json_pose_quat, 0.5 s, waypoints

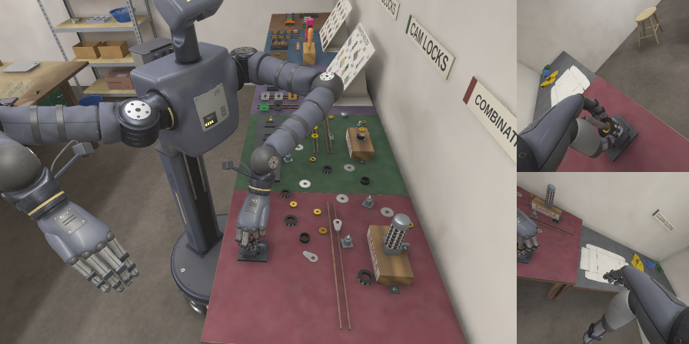R 330 -500 273, 0 0 -100, 100 9 0, 96, tips 15 -12 123, 21 106 124, 4 106 125, -13 107 122, -28 104 102. L 405 -199 70, 0 0 -100, -29 96 0, 31, tips 16 -25 124, 23 -72 125, 7 -71 125, -11 -43 56, -22 -41 51. Camera 759 -568 753, -48 58 -66, 79 60 -5
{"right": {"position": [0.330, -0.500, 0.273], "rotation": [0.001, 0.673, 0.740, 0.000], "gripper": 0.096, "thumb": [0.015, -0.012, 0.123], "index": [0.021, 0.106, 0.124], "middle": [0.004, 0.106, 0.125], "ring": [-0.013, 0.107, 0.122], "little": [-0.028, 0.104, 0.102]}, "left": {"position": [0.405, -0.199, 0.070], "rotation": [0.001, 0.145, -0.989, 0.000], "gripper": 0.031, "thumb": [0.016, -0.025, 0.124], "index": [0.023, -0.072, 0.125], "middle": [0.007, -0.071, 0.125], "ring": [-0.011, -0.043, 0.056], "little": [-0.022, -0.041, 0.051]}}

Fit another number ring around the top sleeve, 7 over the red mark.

{"left": {"position": [0.405, -0.199, 0.067], "gripper": 0.017, "thumb": [0.017, -0.037, 0.121], "index": [0.022, -0.064, 0.124], "middle": [0.007, -0.066, 0.123], "ring": [-0.011, -0.043, 0.055], "little": [-0.021, -0.041, 0.052]}}
